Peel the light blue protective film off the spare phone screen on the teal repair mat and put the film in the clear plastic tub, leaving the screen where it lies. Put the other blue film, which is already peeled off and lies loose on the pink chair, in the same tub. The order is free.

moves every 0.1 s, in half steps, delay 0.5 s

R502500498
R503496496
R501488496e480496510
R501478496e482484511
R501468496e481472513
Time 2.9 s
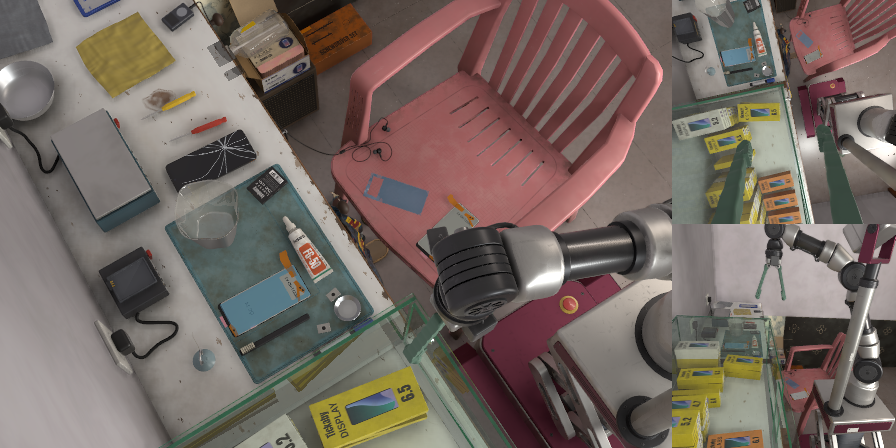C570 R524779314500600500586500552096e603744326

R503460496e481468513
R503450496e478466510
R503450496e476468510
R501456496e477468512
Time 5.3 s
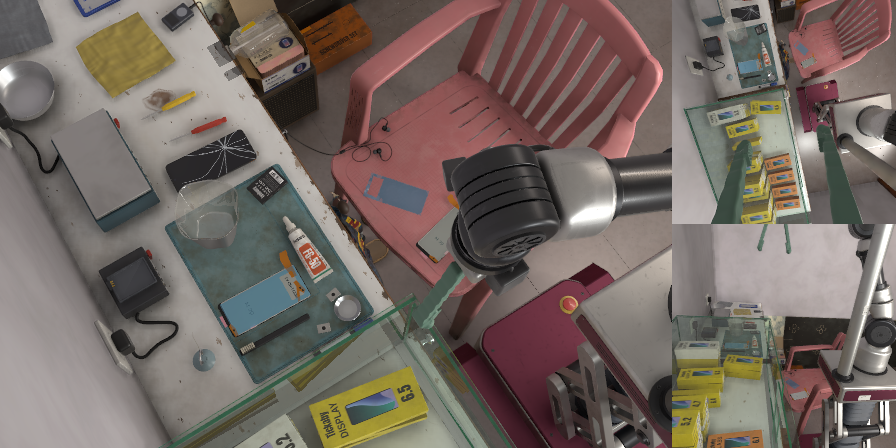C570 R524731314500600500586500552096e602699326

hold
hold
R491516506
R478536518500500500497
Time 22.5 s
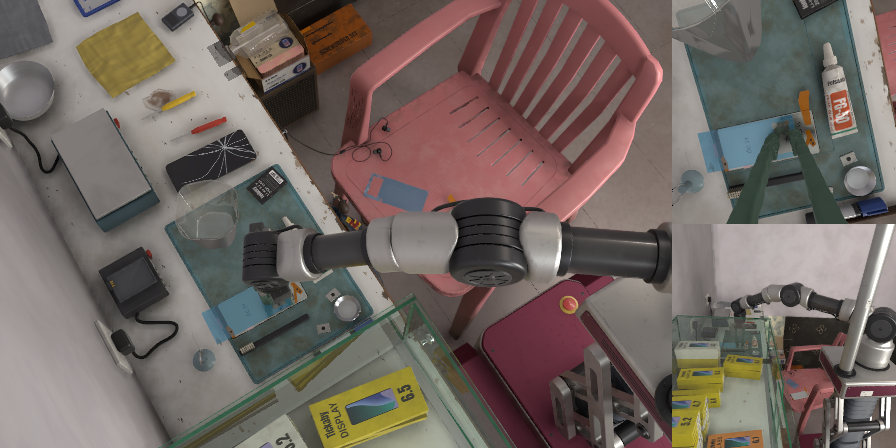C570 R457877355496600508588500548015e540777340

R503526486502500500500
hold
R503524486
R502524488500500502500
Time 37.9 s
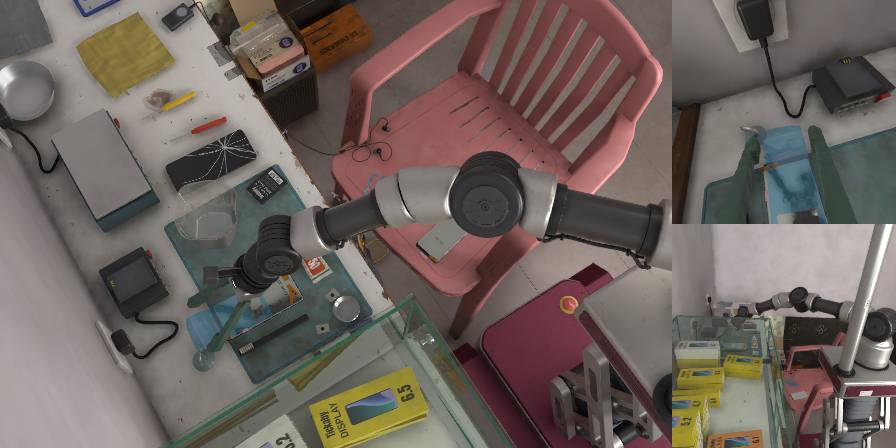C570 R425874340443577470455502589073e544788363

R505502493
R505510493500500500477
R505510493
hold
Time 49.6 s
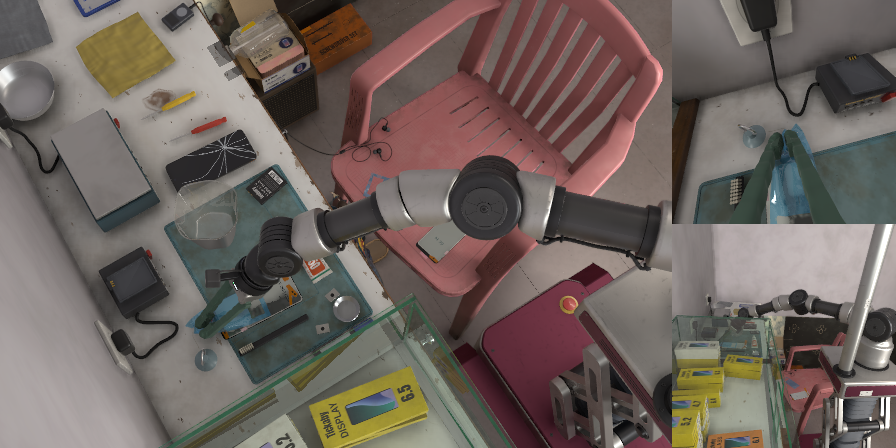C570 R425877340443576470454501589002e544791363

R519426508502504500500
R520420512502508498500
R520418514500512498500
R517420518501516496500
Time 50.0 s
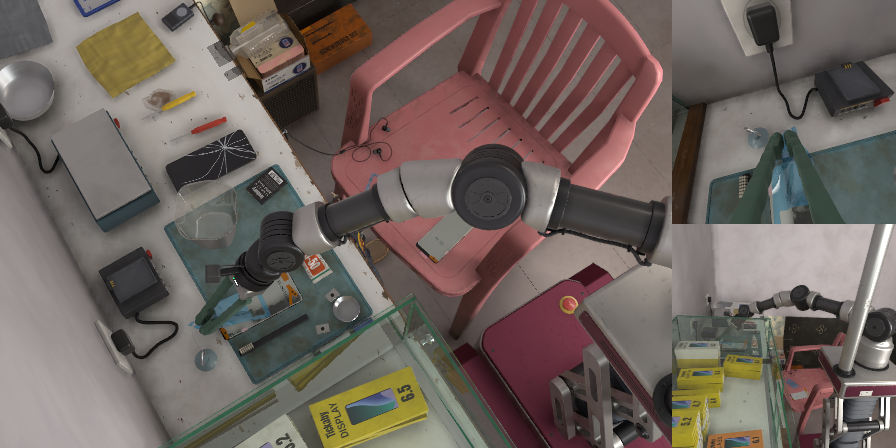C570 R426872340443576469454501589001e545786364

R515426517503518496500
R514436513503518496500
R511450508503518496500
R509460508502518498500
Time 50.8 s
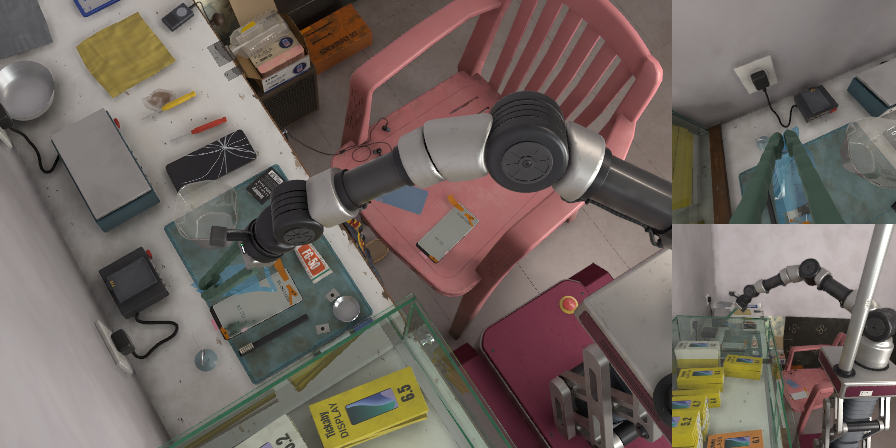C570 R432841347440578481471500596001e552753366

hold
hold
hold
hold
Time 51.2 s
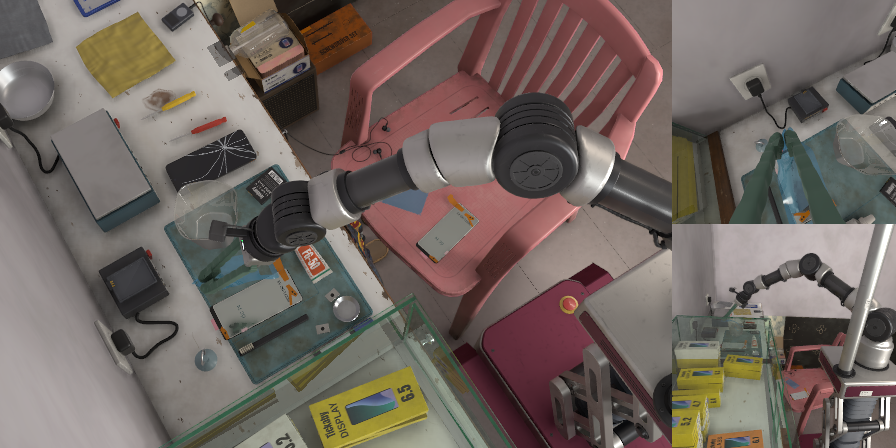C570 R432837349440579486477500597001e553746361

hold
hold
hold
hold
hold
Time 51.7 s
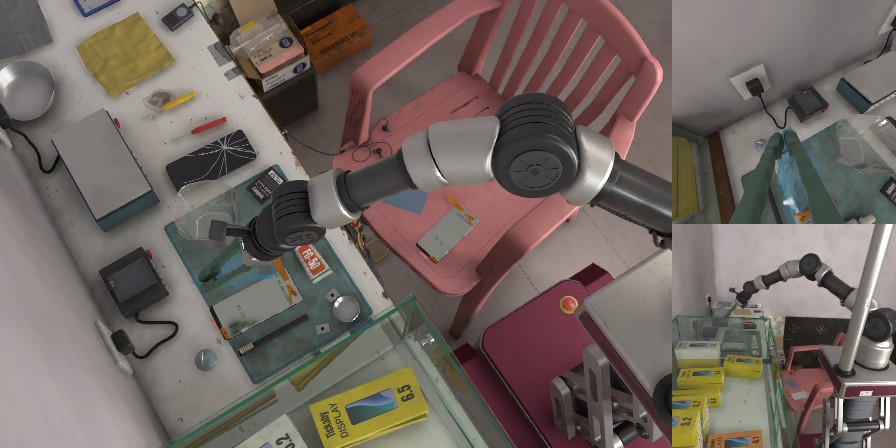C570 R432837349440579486477500597001e553746361

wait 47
R497496516500510502500
R491494537500518502500
R487494548502520502500
R485494558502522502500
R481492568501522504500
R482492572501522504500
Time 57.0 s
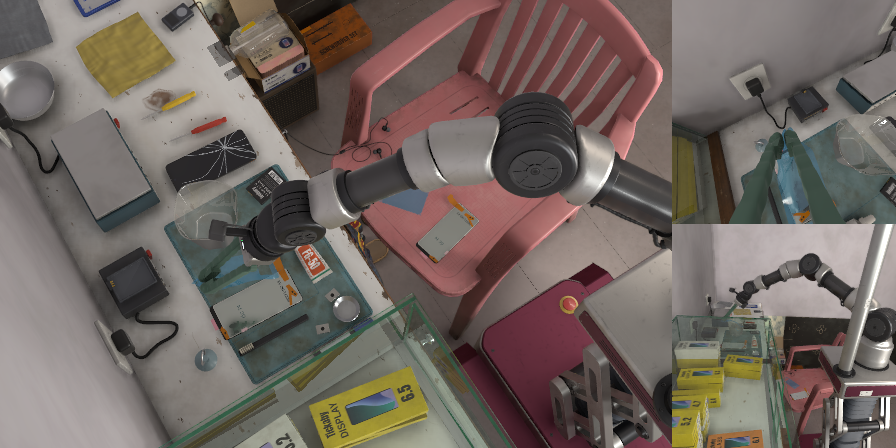C570 R432837349440579486477500597001e553746361

R482492574501522504500
R482492572502522502500
R482500572502522502500
R485512564501520504500
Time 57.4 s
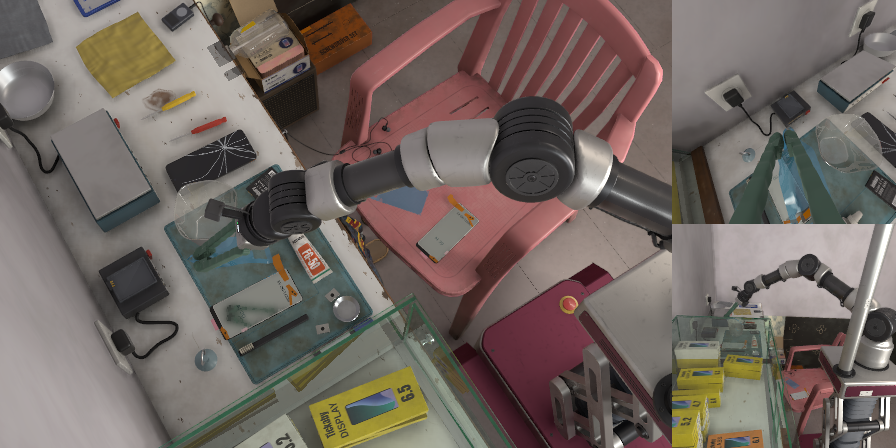C570 R429836360438578495492500600001e552747360

R493540546502514502500
R502564521
R510576502
R515576495
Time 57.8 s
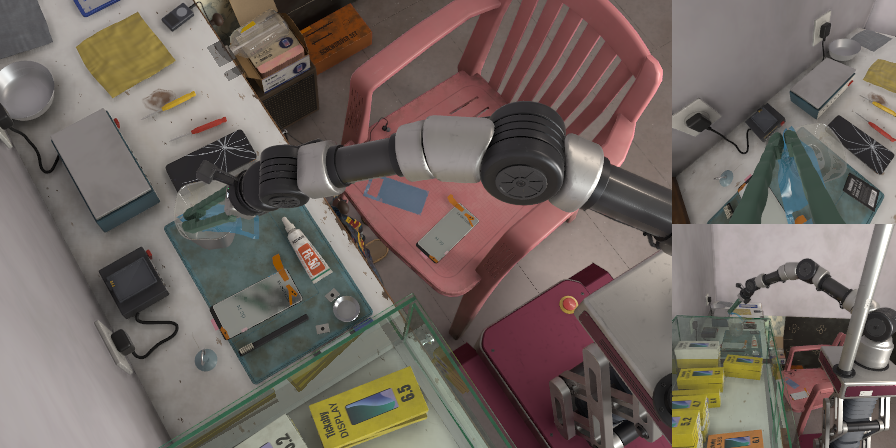C570 R424835377436577505509500600001e550753361

R518574491500500500500
R518566489500500498500
R518556489499500496500
R518546489499500494500
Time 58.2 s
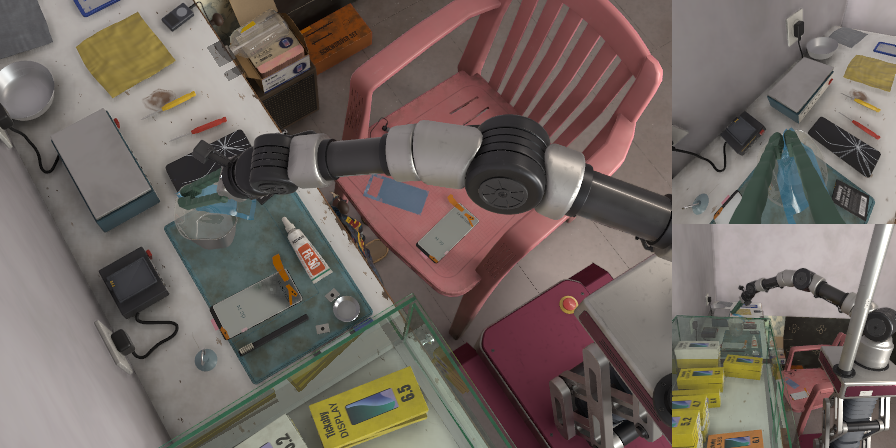C570 R421843388436576512518500598001e547764362

R516534491499500494500
R514524489499498494500
R512512490
hold
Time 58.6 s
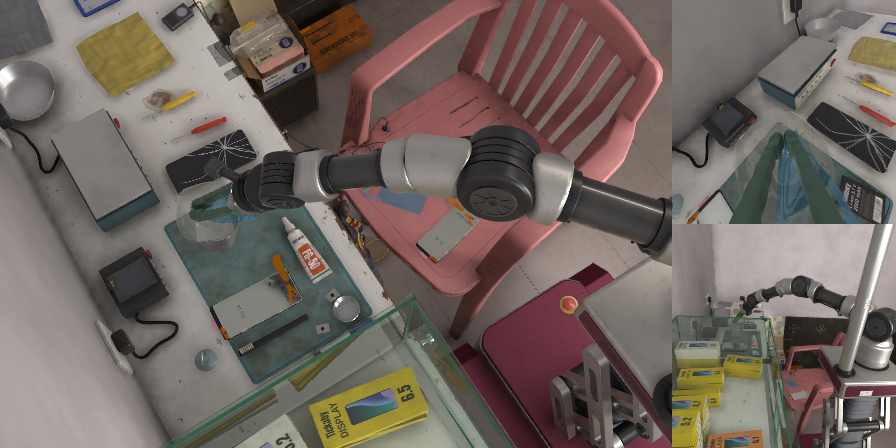C570 R423860389437577512519500598001e545772363

hold
hold
hold
hold
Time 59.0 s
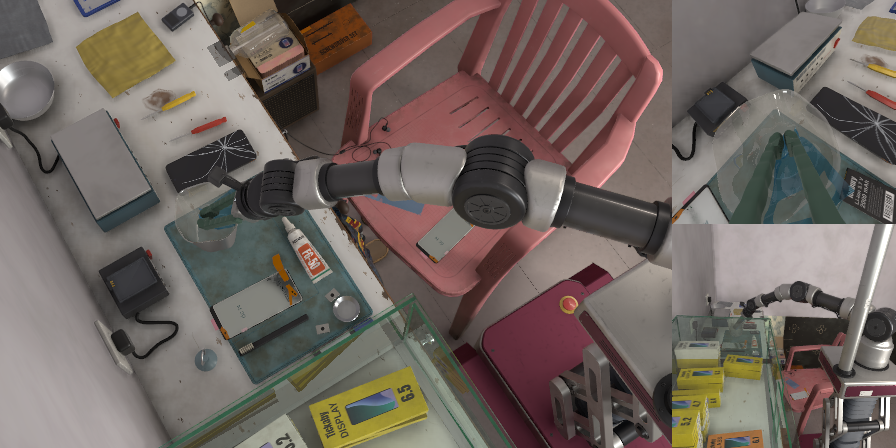C570 R425868388440579511519500598001e545779363

R510492490
hold
hold
hold
hold
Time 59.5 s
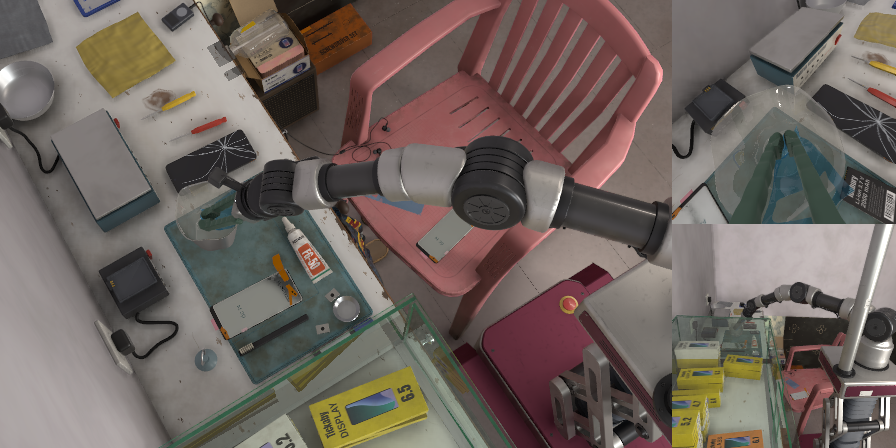C570 R425869388441580511518500598001e545779363

hold
hold
R508496491500500500515
hold
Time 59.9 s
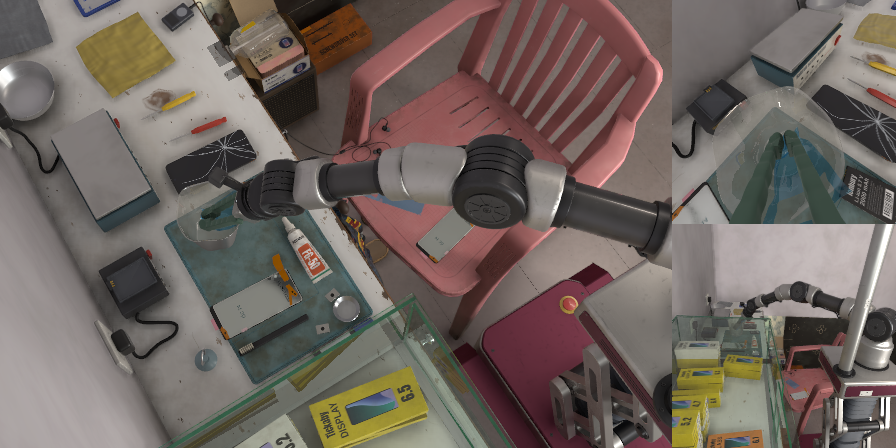C570 R426869388441580511518500598001e545778363

hold
R510496492502500500500
hold
hold
R508494491
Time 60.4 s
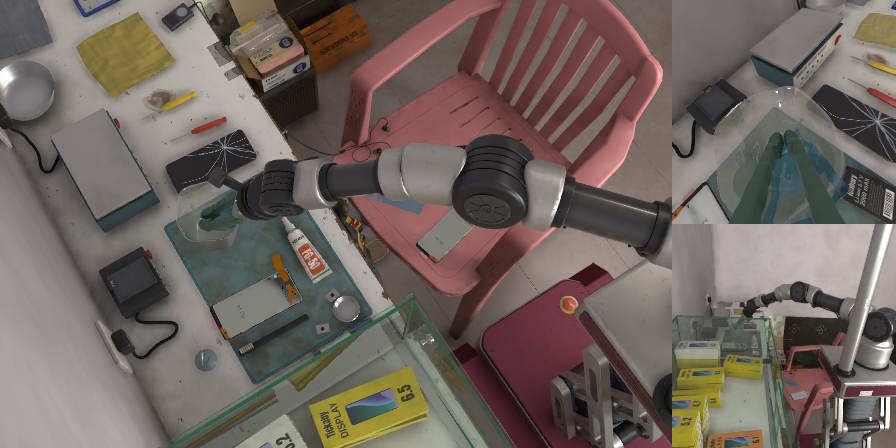C570 R425869388441580510518501598008e545779363

R512484492
R516472491
R518454491
R522446492
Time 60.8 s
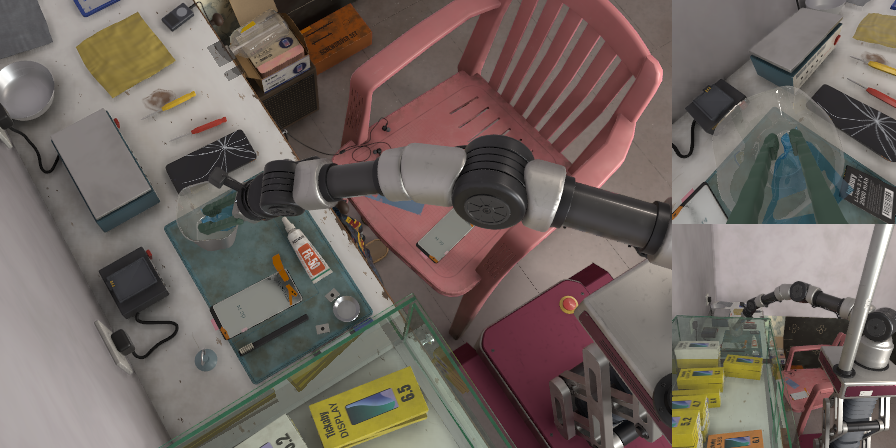C570 R426869388441580511518500598016e545778363

R524436492500500500500
R526434491e515476527
R524438490
R520448494
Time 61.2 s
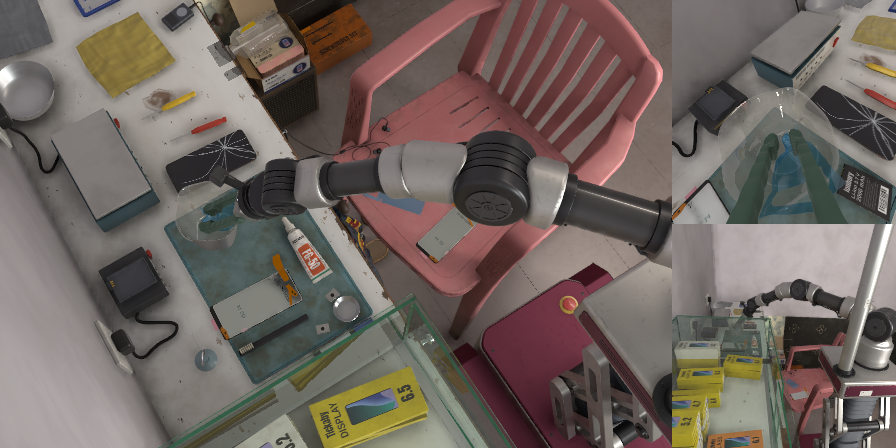C570 R427866388441580511518500598016e545774363

R512470492
hold
hold
hold
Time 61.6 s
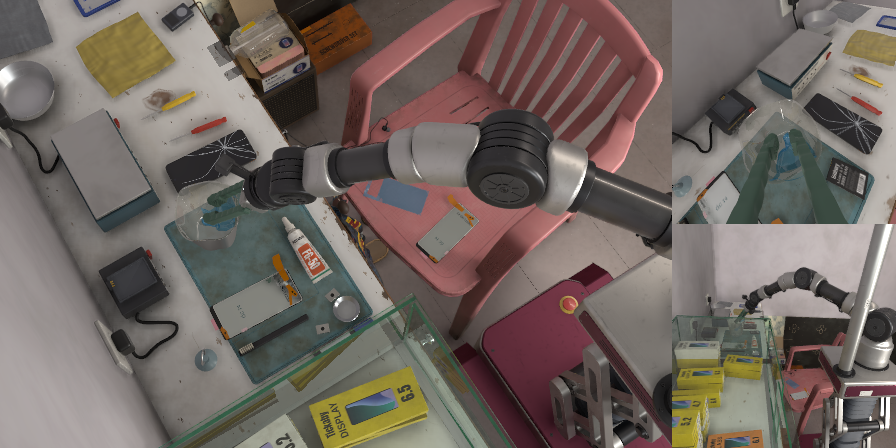C570 R431853388441580511519500598016e549759364

R516484501499514496500
R531470508497528493500
R545464519496534491500
R560472538496534491510
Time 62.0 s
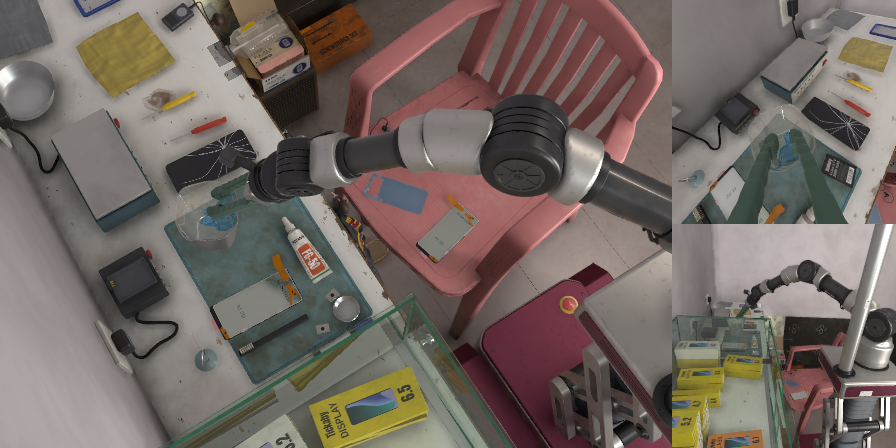C570 R433847387441580511519500598016e551753364

R568494560496534491500
R568520568496534489526
R552556559496534489500
R532584543496532489524
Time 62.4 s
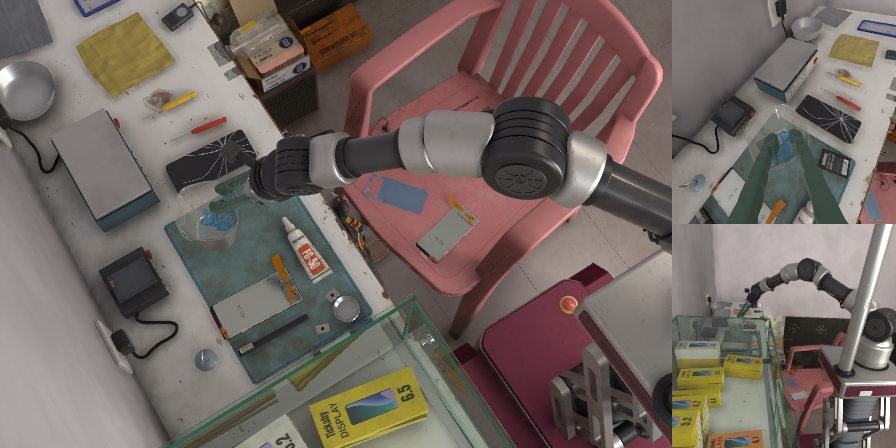C570 R436844389444582516528501596016e551749361

R510598524498530491500
R498596512498528491516
R497582504499518496500
R498566500
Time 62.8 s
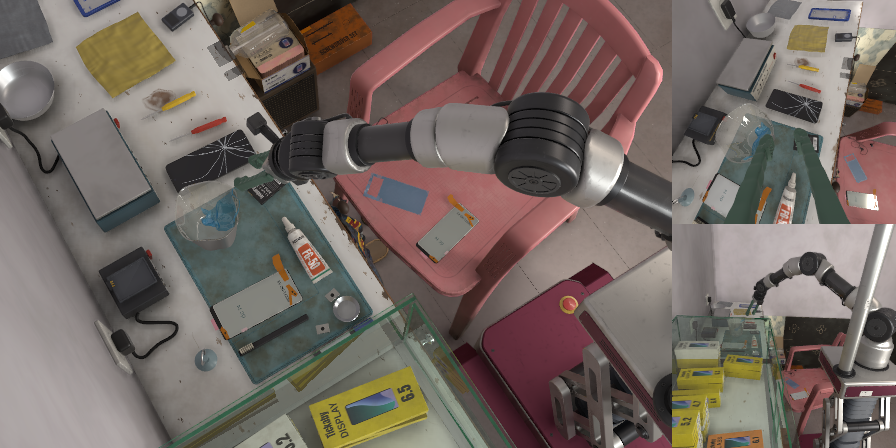C570 R449842401455586525552502585041e554742359

R500542500502500500500
R501526496
R503510496
hold
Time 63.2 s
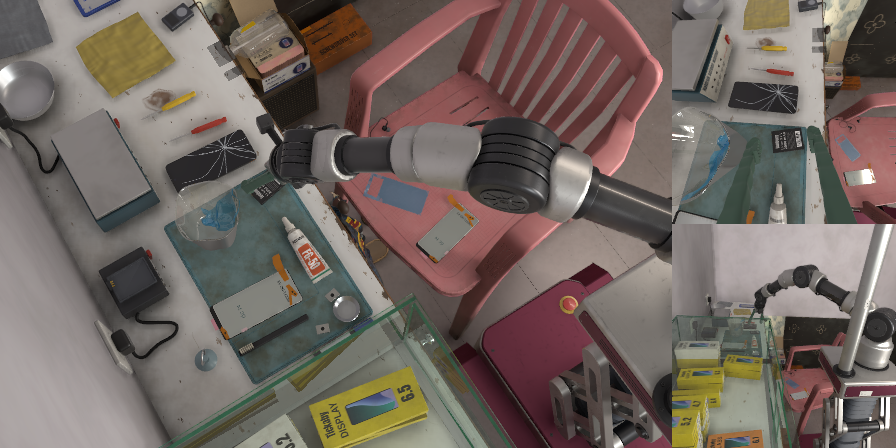C570 R452863409469590531571500571075e547760359

hold
hold
R503498493500500500494
R503500496
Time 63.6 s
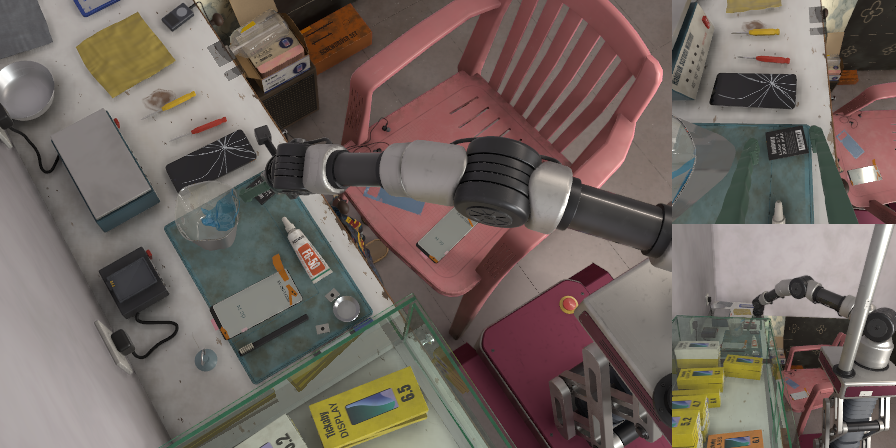C570 R451873410470590532573500569076e545771359

R502504500
R502506500502502500500
R505506497
R503506493
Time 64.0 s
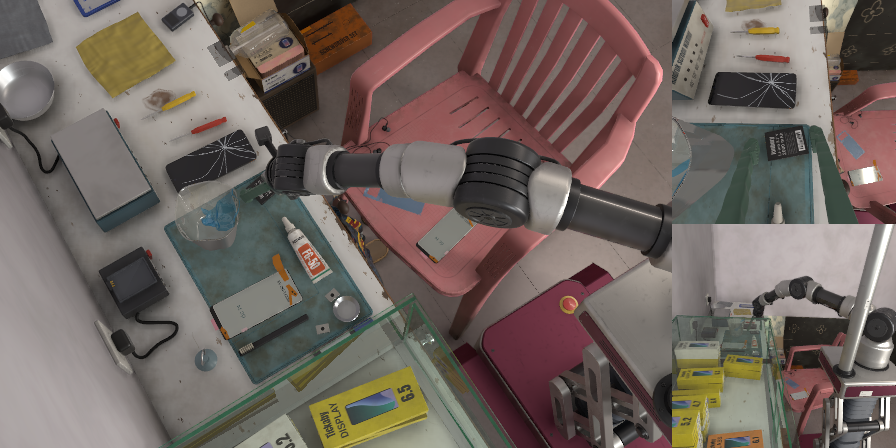C570 R451874410470590532573500569076e545771359

R505506493
R507506495
R507506495
R507506493
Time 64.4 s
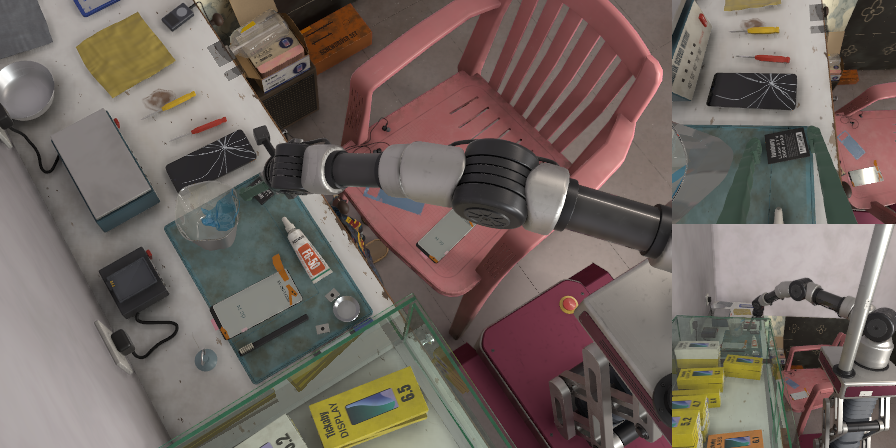C570 R450875411471590532573499568070e544774360

R507508493
R507498493
hold
hold
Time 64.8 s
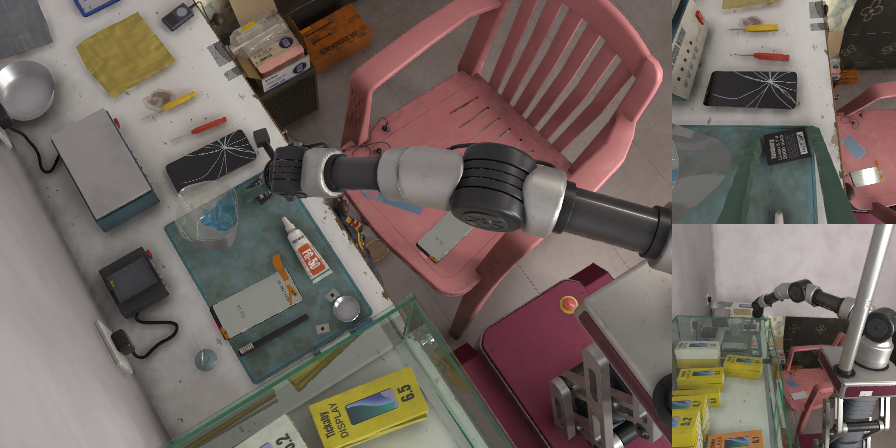C570 R450877411471590533573499568070e544776359

hold
hold
hold
R505498495500500500460
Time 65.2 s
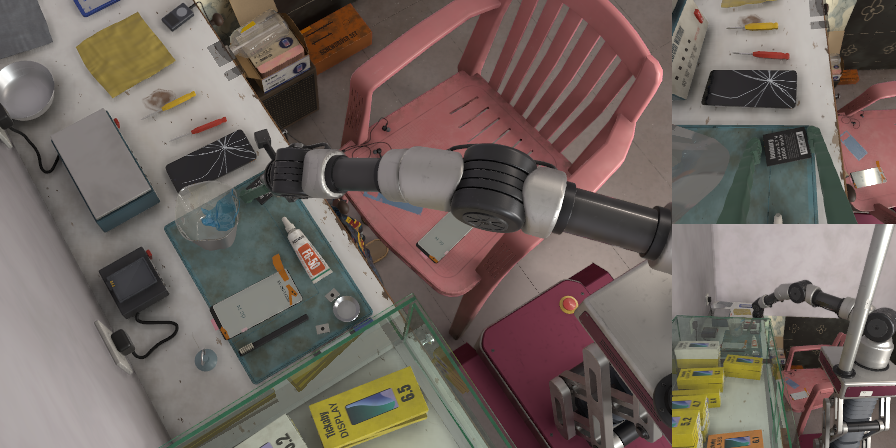C570 R450878411470590533573500568070e544776359

R505498495500500500460
R507498495500500500460
R507498495500500500490
R507498495500500500490
R507498495502498500490
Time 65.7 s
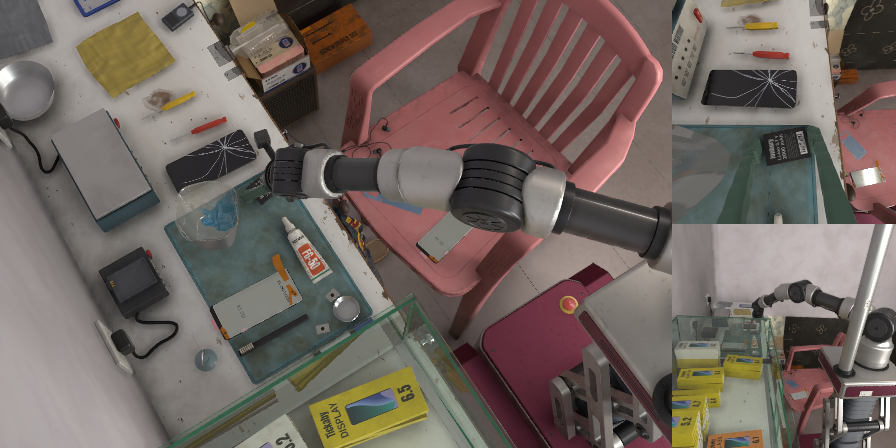C570 R450878411471590533574499568069e544776359

hold
R507498495500500500500
hold
hold
hold
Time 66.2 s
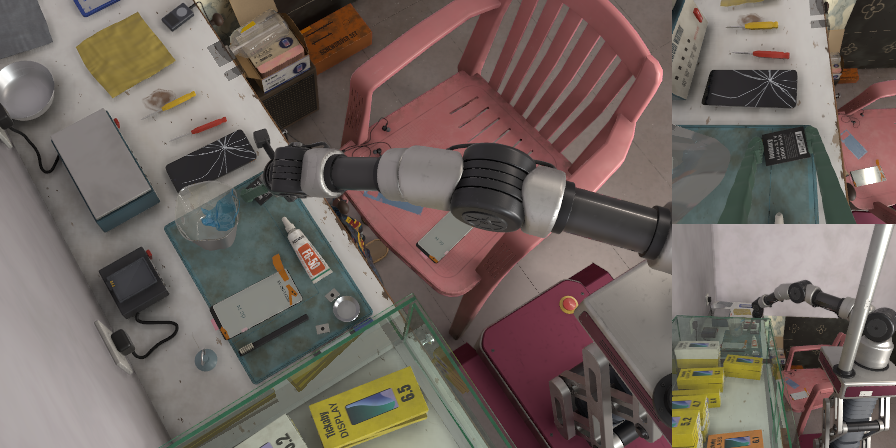C570 R450878411471590532574500568064e544776360

R505494493
R505488493
R505480493
R507478495
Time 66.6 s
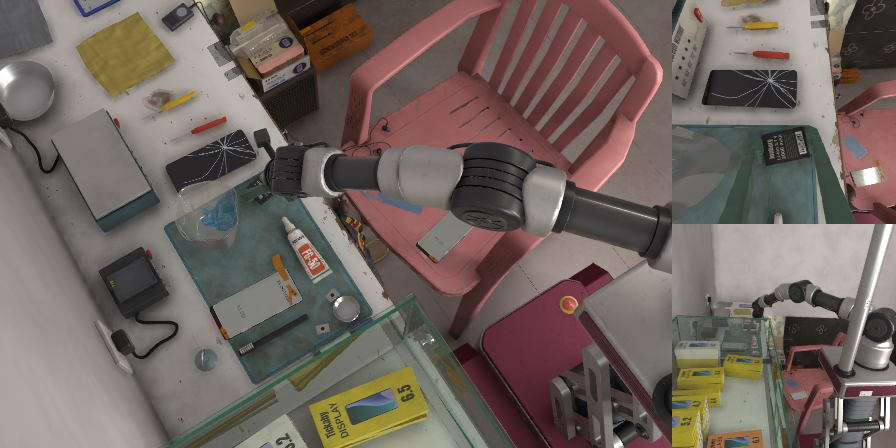C570 R450878411471590532573500568064e544776360

hold
R505492495
hold
hold
R513482498
